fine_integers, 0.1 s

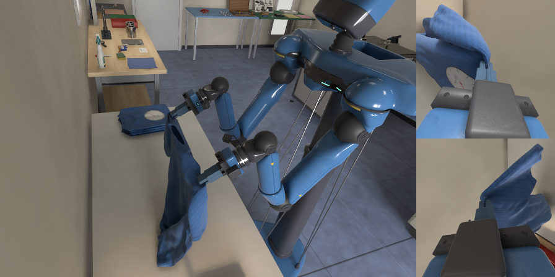R 581 -187 469, 85 0 -53, -53 0 -85, 2. L 580 195 469, 85 0 -52, 52 0 85, 4. Base. Camera 806 724 1061, -32 -74 -60, -94 32 10
58050,-18653,46938,-16051,16009,-8917,248,57967,19549,46905,16018,15961,8949,406,0,0,0

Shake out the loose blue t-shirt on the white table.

59531,-18767,51519,-15450,15532,-9501,71,59428,19695,51478,15401,15434,9603,282,-20,-2,-1
